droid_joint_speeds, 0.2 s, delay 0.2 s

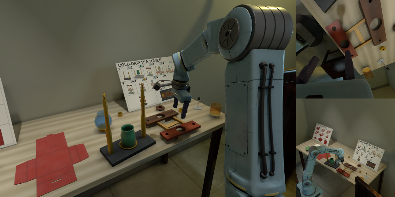R joints 34 14 13 103 -17 68 67, 486 -164 152, 11 4 -99, 95 -31 9, 72. Torso joints 308. Camera -17 282 477, 78 -48 -40, -52 -85 -1

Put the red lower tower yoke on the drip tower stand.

[-0.05, 0.30, -0.03, -0.04, -0.20, -0.15, -0.24, 0.00, 0.000]
